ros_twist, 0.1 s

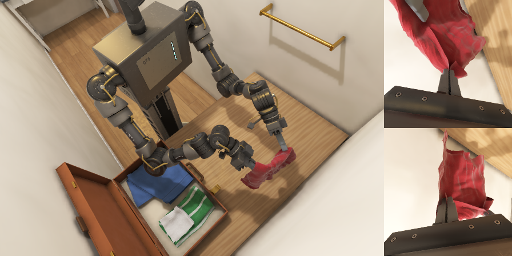R 697 -76 1116, 85 10 -52, -35 84 -42, 2. L 719 62 1121, 78 -34 -53, -21 65 -73, 2. Base. Camera 749 -359 1927, -41 28 -87, 74 66 -14

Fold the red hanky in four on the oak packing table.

right_twist: {linear: {x: 0.000, y: 0.000, z: 0.000}, angular: {x: 0.00, y: 0.00, z: 0.00}}
right_gripper: {position: 0.000}
left_twist: {linear: {x: 0.000, y: 0.000, z: 0.000}, angular: {x: 0.00, y: 0.00, z: 0.00}}
left_gripper: {position: 0.002}
cmd_vel: {linear: {x: 0.000, y: 0.000}, angular: {z: 0.00}}
